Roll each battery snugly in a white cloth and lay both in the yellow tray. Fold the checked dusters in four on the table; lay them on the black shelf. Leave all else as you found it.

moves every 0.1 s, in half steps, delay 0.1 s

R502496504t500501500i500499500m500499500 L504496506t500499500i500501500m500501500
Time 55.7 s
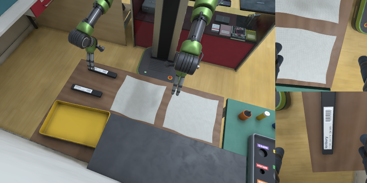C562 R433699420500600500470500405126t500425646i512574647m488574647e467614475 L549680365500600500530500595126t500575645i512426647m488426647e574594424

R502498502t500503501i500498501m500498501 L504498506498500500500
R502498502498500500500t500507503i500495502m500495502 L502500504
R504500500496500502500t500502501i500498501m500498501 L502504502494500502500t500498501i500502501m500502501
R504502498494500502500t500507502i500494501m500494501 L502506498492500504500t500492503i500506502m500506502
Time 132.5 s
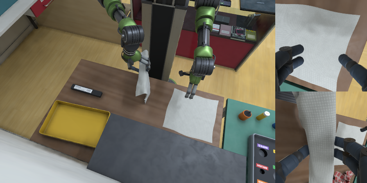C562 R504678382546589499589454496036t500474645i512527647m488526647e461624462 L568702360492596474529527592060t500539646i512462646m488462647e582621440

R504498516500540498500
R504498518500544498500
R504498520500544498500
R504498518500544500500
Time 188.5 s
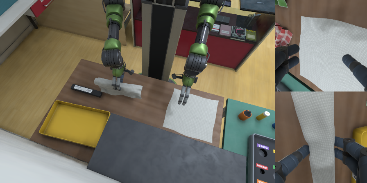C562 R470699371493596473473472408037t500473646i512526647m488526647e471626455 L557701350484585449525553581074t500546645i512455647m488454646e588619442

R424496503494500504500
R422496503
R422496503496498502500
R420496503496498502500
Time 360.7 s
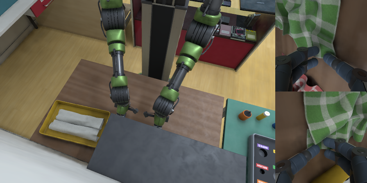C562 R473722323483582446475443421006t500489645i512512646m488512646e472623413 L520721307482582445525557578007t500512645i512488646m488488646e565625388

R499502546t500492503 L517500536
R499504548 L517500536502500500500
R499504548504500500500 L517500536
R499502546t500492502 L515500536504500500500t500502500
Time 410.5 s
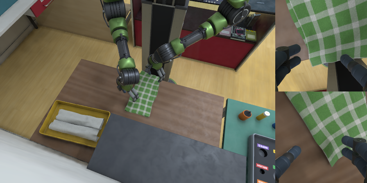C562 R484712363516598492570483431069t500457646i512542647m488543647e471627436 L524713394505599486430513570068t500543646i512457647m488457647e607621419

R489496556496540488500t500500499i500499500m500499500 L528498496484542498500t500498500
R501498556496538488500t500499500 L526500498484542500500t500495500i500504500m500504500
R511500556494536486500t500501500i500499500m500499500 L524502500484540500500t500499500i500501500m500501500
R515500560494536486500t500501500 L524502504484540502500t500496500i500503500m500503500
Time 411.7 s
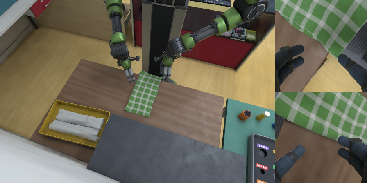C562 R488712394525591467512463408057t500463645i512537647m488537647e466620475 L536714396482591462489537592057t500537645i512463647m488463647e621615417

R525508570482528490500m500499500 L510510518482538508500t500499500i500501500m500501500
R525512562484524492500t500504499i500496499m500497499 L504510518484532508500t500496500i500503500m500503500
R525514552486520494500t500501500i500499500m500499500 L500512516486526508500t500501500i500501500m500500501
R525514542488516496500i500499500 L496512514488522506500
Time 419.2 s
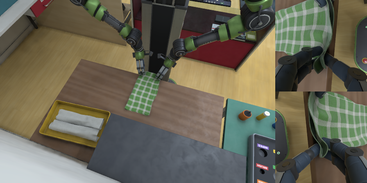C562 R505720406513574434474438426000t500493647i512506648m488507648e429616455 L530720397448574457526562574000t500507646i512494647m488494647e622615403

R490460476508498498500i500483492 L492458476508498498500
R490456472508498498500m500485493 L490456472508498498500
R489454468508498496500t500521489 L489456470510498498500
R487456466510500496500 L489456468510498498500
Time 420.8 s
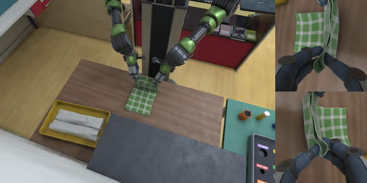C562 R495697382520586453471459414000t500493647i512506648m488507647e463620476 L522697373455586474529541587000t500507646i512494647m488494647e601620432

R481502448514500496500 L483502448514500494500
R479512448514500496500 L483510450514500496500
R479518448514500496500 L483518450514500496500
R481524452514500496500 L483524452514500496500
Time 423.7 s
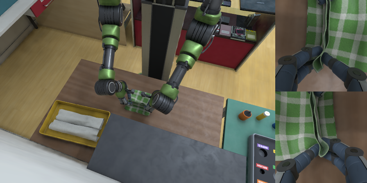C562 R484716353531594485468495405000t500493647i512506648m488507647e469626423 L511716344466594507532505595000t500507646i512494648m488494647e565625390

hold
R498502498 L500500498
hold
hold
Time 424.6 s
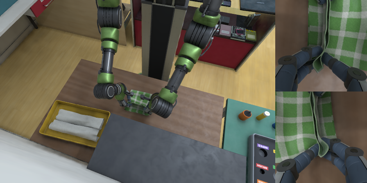C562 R483717351532594487468498405000t500493647i512506648m488507647e468625418 L510718343467594509532502595000t500507646i512494648m488494647e563624386

R498502498498500500500t500512493i500490494m500491495 L498504498498502500500t500489494i500509495m500508495
R498504494496500502500t500499498i500502498m500502499 L498506496496502502500t500502498i500498498m500497498
R498506492494500502500t500493499i500506499m500506500 L498506494494502502500t500507500i500494499m500493500
R498506490492500502500i500505499 L498506492492500502500t500508500i500494499m500493500
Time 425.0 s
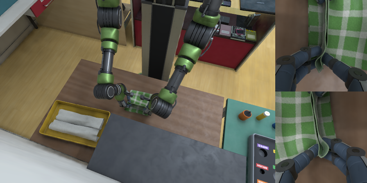C562 R483718350532594486468497405000t500492646i512508647m488508646e468625418 L510719342467594508532503595000t500508645i512492647m488493646e563624385

R498506490490500502500t500491500i500508499m500508500 L496506490490500502500t500510501i500492500m500492501
R494506484488500504500t500493500i500507500m500506500 L494504482488500504500i500493500m500494500
R490502472486500504500i500505500 L489504470486500504500t500504500i500496500
R489492466488500504500t500497500i500504500m500504500 L489492464488500504500t500502500i500497500m500496500
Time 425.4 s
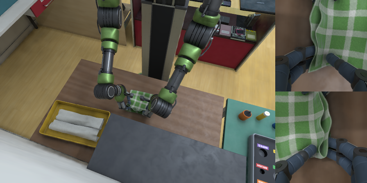C562 R482719348530594481468491406016t500483645i512516646m488515647e468625418 L509720340465594503532509594016t500518646i512484646m488485647e563624386

R489474468t500498500i500502500 L491474468
R492460478496500502500t500497500i500503500m500504500 L500458478t500503500i500497500m500497500
R496454494 L512450490
R500462510t500497500i500503500m500503500 L524454500498500500500
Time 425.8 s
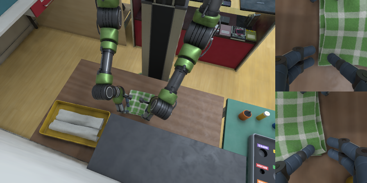C562 R480715343529593477468487406022t500480645i512519646m488519647e468624417 L508716334464593500532513594021t500520646i512481646m488481647e562624385

R506474520500500502500 L534462507m500499500
R510486526502500504500t500498500i500502500m500502500 L544472511496498498500
R517492530504500504500 L550480513494498496500
R521496536506500506500t500498500i500502500m500502500 L556484517492498494500
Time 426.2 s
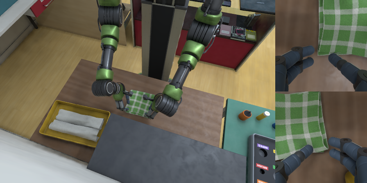C562 R481711346527594478468487406027t500477646i512521646m488521647e468625422 L514710335464593498532514594024t500521646i512480646m488480647e566625390

R523496540506502508500t500499500 L562488519490498494500
R527496544506502508500t500498500i500502500m500502500 L566488523490498492500
R529498545506502510500t500499500 L568490523488498492500
R529498545508500510500t500498500i500502500m500502500 L568490523488498490500
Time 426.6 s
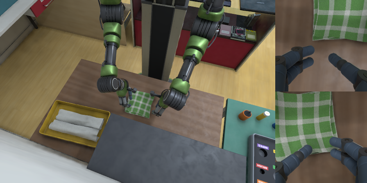C562 R485710352523595481468489406031t500476646i512523646m488523647e470626427 L524708338467594493531518593024t500521646i512480646m488480647e572627399

R529498543508500510500 L566492523488498490500
R529498539508500510500t500498500i500502500m500502500 L564492519488498490500t500499500
R529500537508502510500i500502500 L562492519486498492500
R531500533508502510500t500498500i500503500m500502500 L562492517486496492500i500501500m500501500
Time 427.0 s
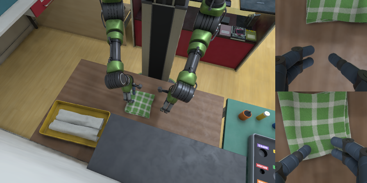C562 R490710359517597485468491406035t500474646i512525647m488525647e471627432 L535707341472595486531523592024t500521646i512480646m488480647e576627408

R531502533510502510500i500502500 L562492517486496492500
R533504533510502510500t500498500i500502500m500502500 L562492517486496490500
R535506531512502510500 L560492517484494490500
R537506529512502510500t500498500i500502500m500502500 L560492517484494490500t500499500m500501500
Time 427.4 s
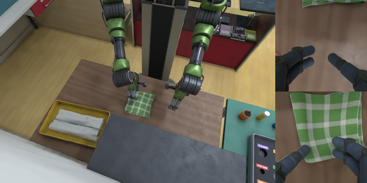C562 R495711364511599490468494406039t500472646i512527647m488527647e471627434 L545705343477595478531529591022t500520646i512481646m488481647e580627417

R538508527512502510500t500498500 L560492515484494488500
R538508527512502512500t500498500i500502500m500502500 L558494515484494490500
R536508525512502510500 L554496515484494490500
R530506519510502510500t500499500i500502500m500502500 L546496513486494492500i500501500
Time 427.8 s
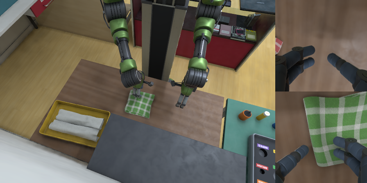C562 R501712369505600497467499406043t500470646i512529647m488529647e472627432 L555704345483593469529535589021t500520645i512481646m488482647e581625426

R524506516508500508500t500499500 L534496509488494492500
R516504510i500501500 L522496508
L512498504
hold
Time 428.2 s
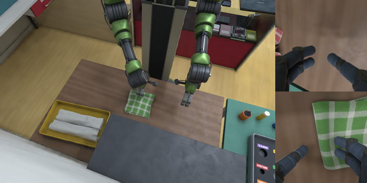C562 R504713371501600502467502406045t500469646i512530647m488530647e473627430 L561704346487592463528540587021t500520645i512482646m488482647e582624432

L502500502498500500500
hold
hold
hold
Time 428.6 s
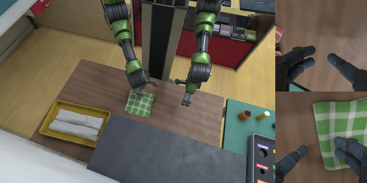C562 R505714371501600502467502406045t500469646i512530647m488530647e474627430 L561704346487592462528540587021t500520645i512482646m488482647e582623433

R500500502
R500502502
R500504502502502500500
R500508502
R502510500
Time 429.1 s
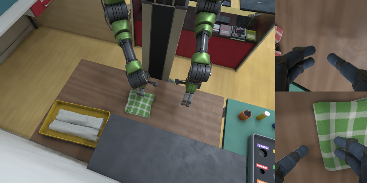C562 R505714371501600502466502406045t500469646i512530647m488530647e474627430 L561704346487591462528540587021t500520645i512482646m488482647e582623433

R502514500504500498500
R502514500
R500514500504500498500
R500514502
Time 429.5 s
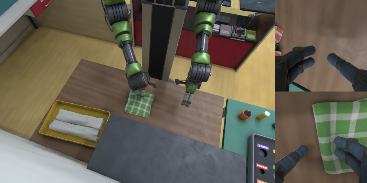C562 R505716371502600504466504406045t500469646i512530647m488530647e474626427 L561704346487591462528540587021t500520645i512482646m488482647e582623433

R500514500502500500500
R502514500502500500500
R502514500504500498500
R502514502
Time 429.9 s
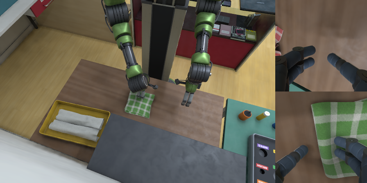C562 R505719370502600506466506406045t500469646i512530647m488530647e475626425 L561704346487591462528540587021t500520645i512482646m488482647e582623433

R500512502
R500510500502500500500
hold
hold
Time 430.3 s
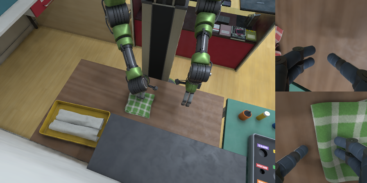C562 R505721370503600507466508406045t500469646i512530647m488530647e476626423 L561704346487591462528540587021t500520645i512482646m488482647e582623433

R500502502
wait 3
R500502504
R500504506
R502504512m500501499
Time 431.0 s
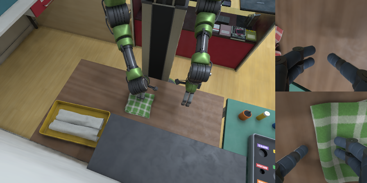C562 R505721370502600508466508406045t500469646i512530647m488530647e476625422 L561704346487591462528540587021t500520645i512482646m488482647e582623433

R504504518
R509502532
R513502544
R517502554
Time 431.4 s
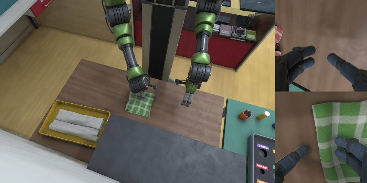C562 R506721373502600507466508406046t500469646i512531646m488531646e475626424 L561704346487592462528540587021t500520645i512482646m488482647e582623433

R517502558i500499500m500499501
R517502556
R517502554
R517504554i500498500
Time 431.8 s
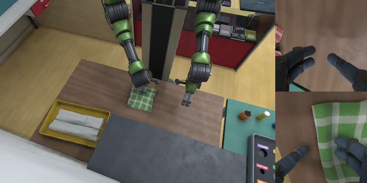C562 R509721381502600507466507406046t500469646i512531646m488531647e474627431 L561704346487591462528540587021t500520645i512482646m488482647e582623433

R517504554500500498500
R515504554
R515504554500500500500m500498500
R515504552498500500500
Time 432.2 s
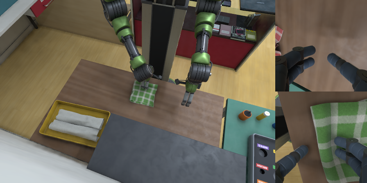C562 R512722389502600506466507406045t500469646i512530646m488531647e472627437 L561704346487591462528540587021t500520645i512482646m488482647e582623433

R515504550498500500500
R513504548496500500500i500499501
R511506542492500502500
R511508540482500506500
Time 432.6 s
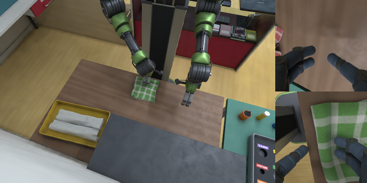C562 R514722396502600504466504406045t500469646i512530647m488530647e469627443 L561704346487591462528540587021t500520645i512482646m488482647e582623433

R511512538472500510500
R509514538464500513500
R507516534462500513500i500498500
R505516532462500513500
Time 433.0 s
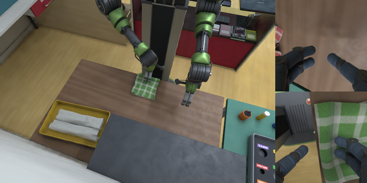C562 R516723401495599488466487407046t500469646i512532647m488530647e463627449 L561704346487591462528540587021t500520645i512482646m488482647e582623433

R504516528462500513500t500499500m500499500
R504514524464500513500i500497499
R506514522464500513500m500499500
R506514520464500513500
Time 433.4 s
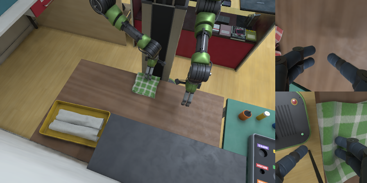C562 R517725405488593467468464412047t500468646i512532647m488531647e456626450 L561704346487591462528540587021t500520645i512482646m488482647e582623433

R506514518464500511500m500499500
R506512516466500511500
R504510514470500509500
R504508510476500506500
